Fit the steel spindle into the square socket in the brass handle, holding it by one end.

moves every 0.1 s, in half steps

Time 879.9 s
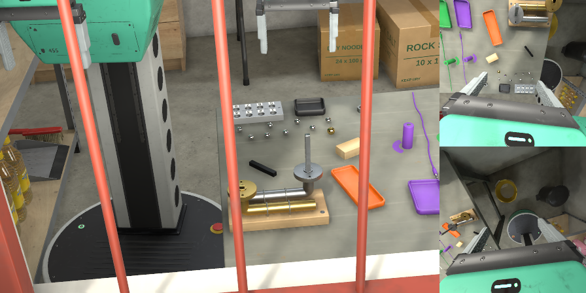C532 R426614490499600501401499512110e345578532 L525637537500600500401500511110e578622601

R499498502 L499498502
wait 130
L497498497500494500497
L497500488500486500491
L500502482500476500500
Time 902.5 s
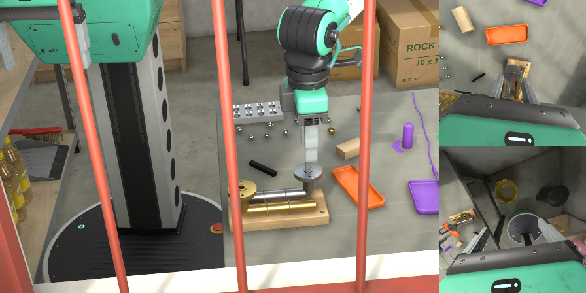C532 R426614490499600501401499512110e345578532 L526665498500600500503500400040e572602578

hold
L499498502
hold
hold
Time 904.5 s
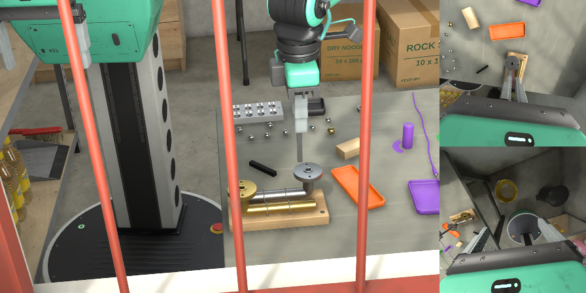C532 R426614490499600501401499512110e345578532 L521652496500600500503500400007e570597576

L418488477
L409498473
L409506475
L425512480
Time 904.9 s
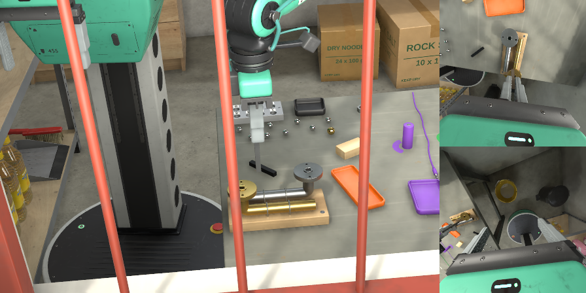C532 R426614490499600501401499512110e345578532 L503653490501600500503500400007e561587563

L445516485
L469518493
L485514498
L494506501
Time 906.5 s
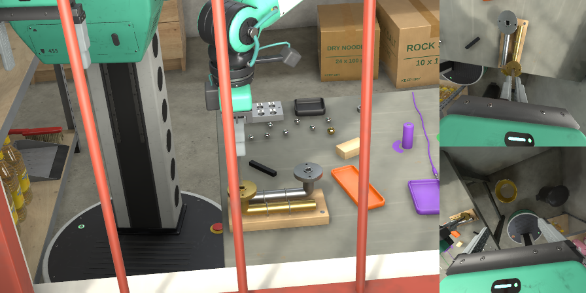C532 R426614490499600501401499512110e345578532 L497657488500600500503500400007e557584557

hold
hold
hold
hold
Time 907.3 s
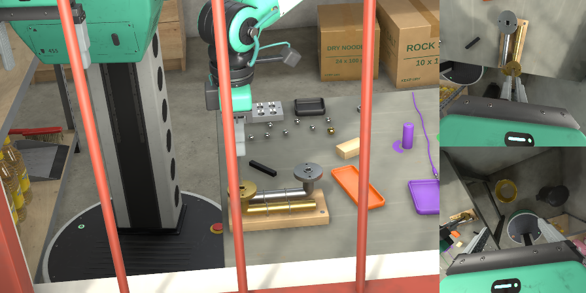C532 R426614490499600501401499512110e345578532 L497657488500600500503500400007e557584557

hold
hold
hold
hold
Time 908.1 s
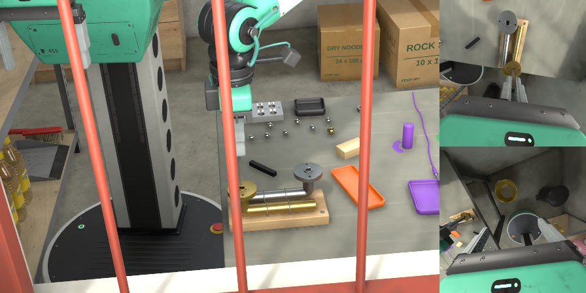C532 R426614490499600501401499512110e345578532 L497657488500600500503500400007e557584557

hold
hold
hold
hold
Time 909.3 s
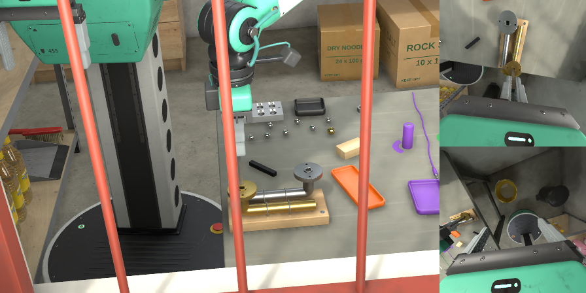C532 R426614490499600501401499512110e345578532 L497657488500600500503500400007e557584557

hold
hold
hold
hold
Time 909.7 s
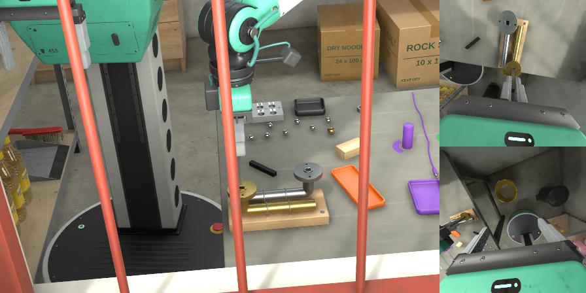C532 R426614490499600501401499512110e345578532 L497657488500600500503500400007e557584557

hold
hold
hold
hold
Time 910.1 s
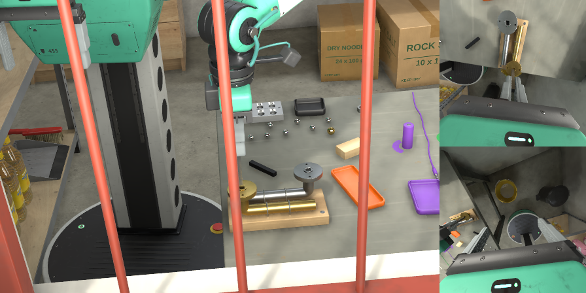C532 R426614490499600501401499512110e345578532 L497657488500600500503500400007e557584557

hold
hold
hold
hold
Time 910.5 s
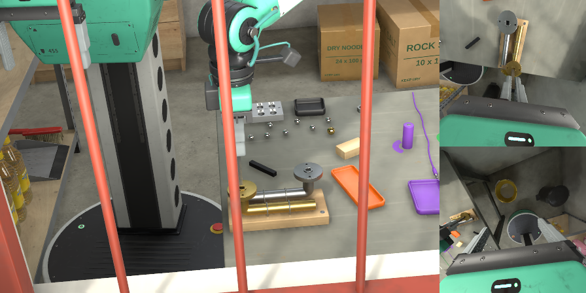C532 R426614490499600501401499512110e345578532 L497657488500600500503500400007e557584557

hold
hold
hold
hold
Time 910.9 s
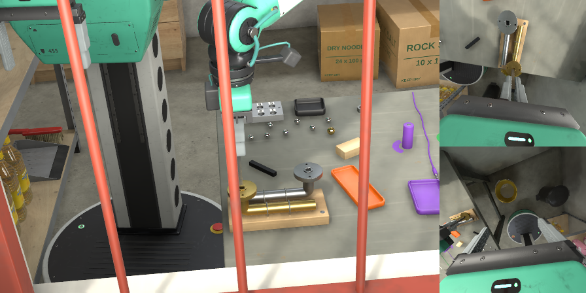C532 R426614490499600501401499512110e345578532 L497657488500600500503500400007e557584557

hold
hold
hold
hold
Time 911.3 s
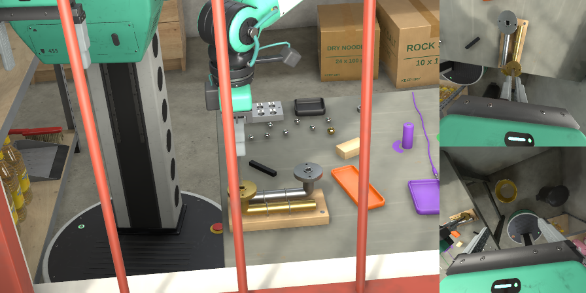C532 R426614490499600501401499512110e345578532 L497657488500600500503500400007e557584557

hold
hold
hold
hold
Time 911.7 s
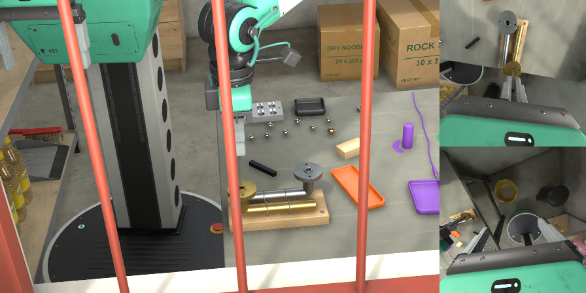C532 R426614490499600501401499512110e345578532 L497657488500600500503500400007e557584557

hold
hold
hold
hold
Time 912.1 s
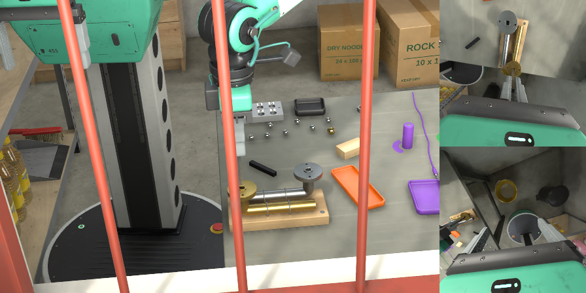C532 R426614490499600501401499512110e345578532 L497657488500600500503500400007e557584557

hold
hold
hold
hold
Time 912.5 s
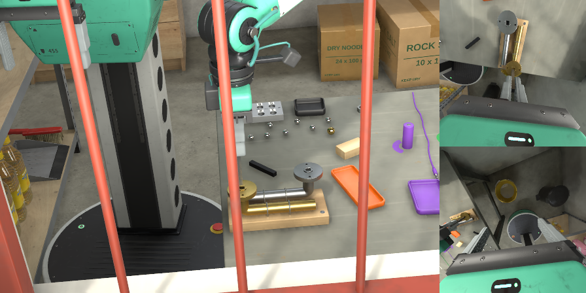C532 R426614490499600501401499512110e345578532 L497657488500600500503500400007e557584557

hold
hold
hold
hold
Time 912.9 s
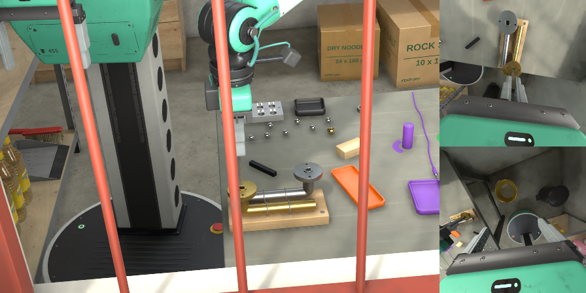C532 R426614490499600501401499512110e345578532 L497657488500600500503500400007e557584557

hold
hold
hold
hold
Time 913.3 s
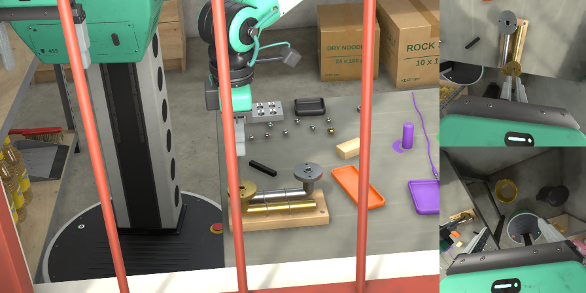C532 R426614490499600501401499512110e345578532 L497657488500600500503500400007e557584557

hold
hold
hold
hold
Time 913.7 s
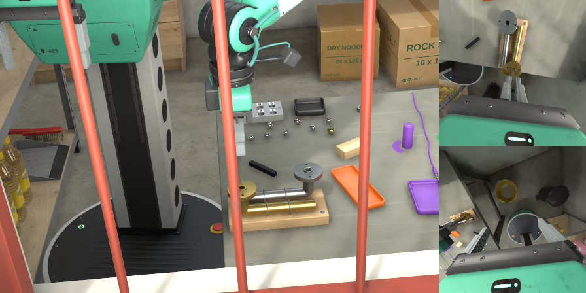C532 R426614490499600501401499512110e345578532 L497657488500600500503500400007e557584557

hold
hold
L498498500
L501502498
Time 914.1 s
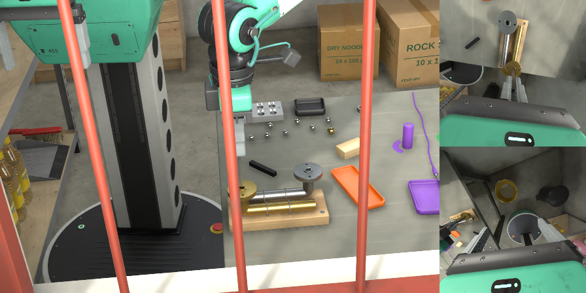C532 R426614490499600501401499512110e345578532 L497657488500600500503500400007e557584557

L501504498
L500506500
L500508502e495496495
L499510502e495492495
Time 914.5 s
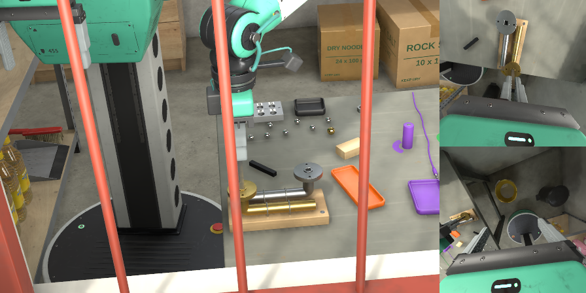C532 R426614490499600501401499512110e345578532 L498659488500600500503500400007e556584556

L498510500e495494495
L498510500e492494494
L499508502e495494497
L499508502e495494495
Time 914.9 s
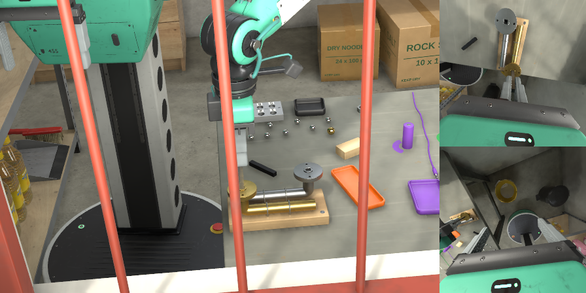C532 R426614490499600501401499512110e345578532 L498661488500600500503500400007e555583556

L499508502e495494495
L498510500
L498510500
L498508500
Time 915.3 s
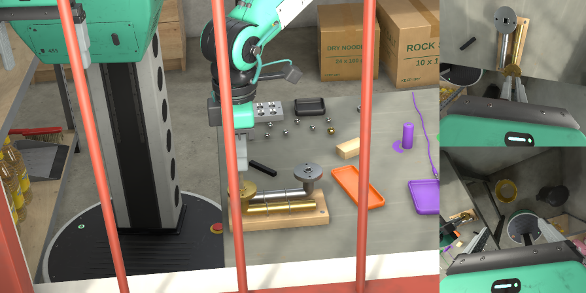C532 R426614490499600501401499512110e345578532 L498663488501600500503500400007e555582555

L500510500
L500512500
L500510500
L500512500
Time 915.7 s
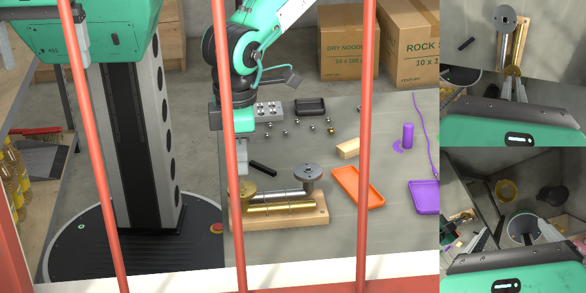C532 R426614490499600501401499512110e345578532 L498665488500600500503500400007e555583555

L498498500
hold
hold
hold
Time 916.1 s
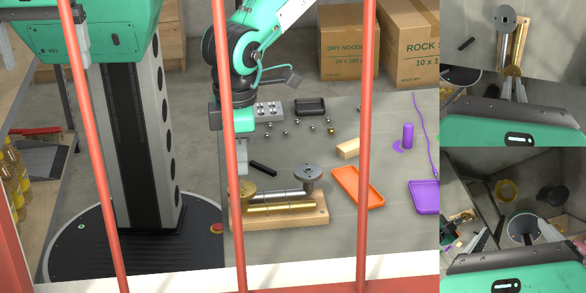C532 R426614490499600501401499512110e345578532 L498665488500600500503500400007e555583555

hold
hold
hold
hold
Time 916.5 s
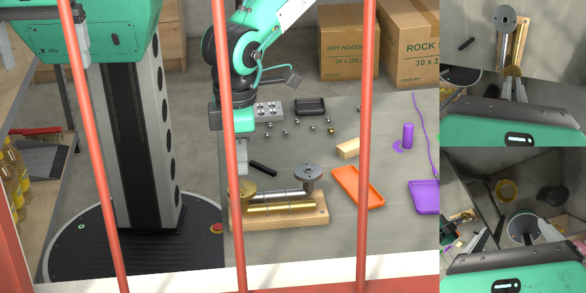C532 R426614490499600501401499512110e345578532 L498665488500600500503500400007e555583555

hold
L499498502
hold
hold
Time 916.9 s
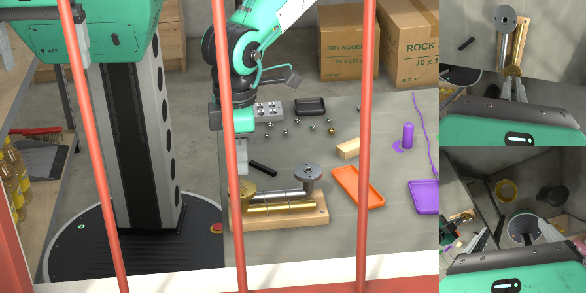C532 R426614490499600501401499512110e345578532 L498665488500600500503500400007e555583555

hold
L499498502500500500533
hold
hold
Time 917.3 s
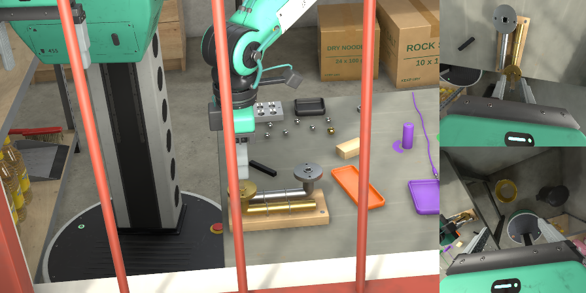C532 R426614490499600501401499512110e345578532 L498665488500600500503500400040e555583555

hold
L499496502500500500511
L498478500
L498450500498500500518
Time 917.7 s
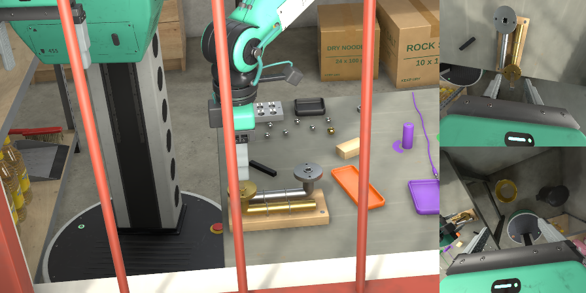C532 R426614490499600501401499512110e345578532 L498663487500600500503500400061e555582555

L499420502
L497398503
L497402503e494474510
L499426502e493482504
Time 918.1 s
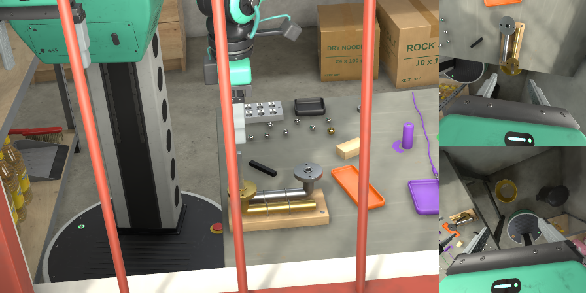C532 R426614490499600501401499512110e345578532 L497644488500600499503499400069e555577559

L499458502e494490500
L499484502
hold
hold
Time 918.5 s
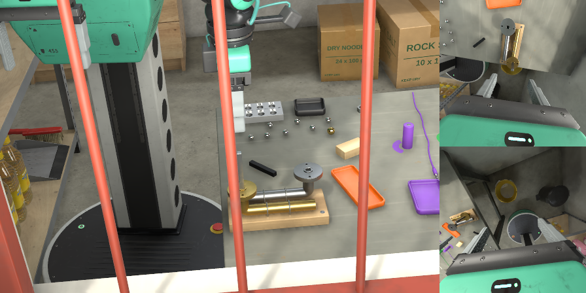C532 R426614490499600501401499512110e345578532 L498640488500600500503500400069e555575560

hold
hold
hold
hold
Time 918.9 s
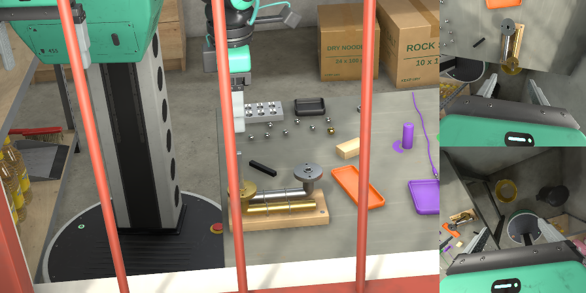C532 R426614490499600501401499512110e345578532 L498641488500600500503500400069e555575560

hold
hold
hold
hold
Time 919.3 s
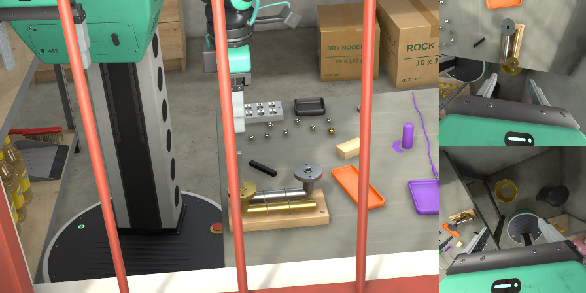C532 R426614490499600501401499512110e345578532 L498641488500600500503500400069e555575560

hold
hold
hold
hold
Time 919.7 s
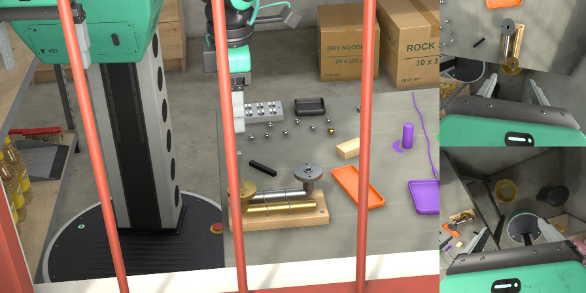C532 R426614490499600501401499512110e345578532 L498641488500600500503500400069e555575560

hold
hold
hold
hold
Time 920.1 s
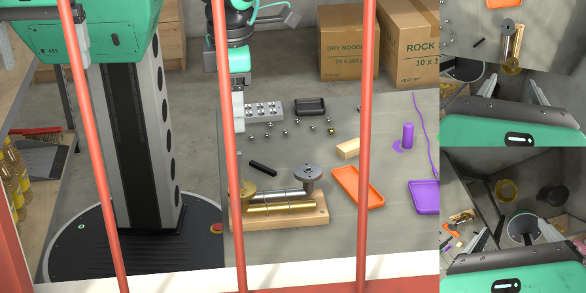C532 R426614490499600501401499512110e345578532 L498641488500600500503500400069e555575560

hold
hold
hold
hold
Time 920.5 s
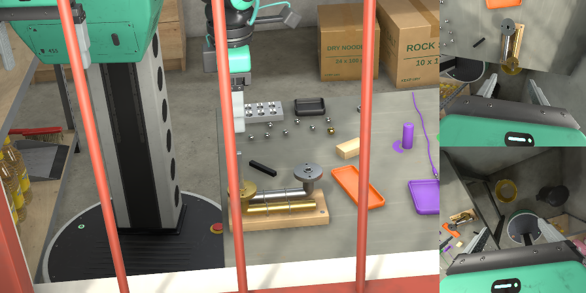C532 R426614490499600501401499512110e345578532 L498641488500600500503500400069e555575560

hold
hold
hold
hold
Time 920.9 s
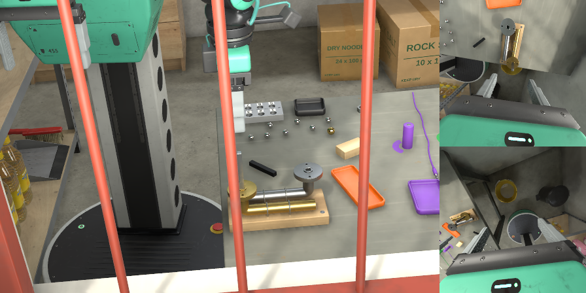C532 R426614490499600501401499512110e345578532 L498641488500600500503500400069e555575560

done
